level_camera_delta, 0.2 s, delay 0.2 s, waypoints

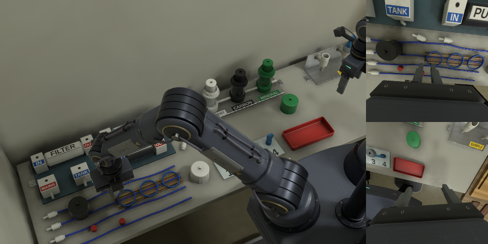R 507 1057 941, 0 100 -1, 72 0 70, 80. L -203 1200 643, 0 100 0, 90 0 43, 18. Base. Camera 1281, 0 80 60, 100 0 0

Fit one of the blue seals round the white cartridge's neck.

R501500500 L499505500500500500500 B500500500
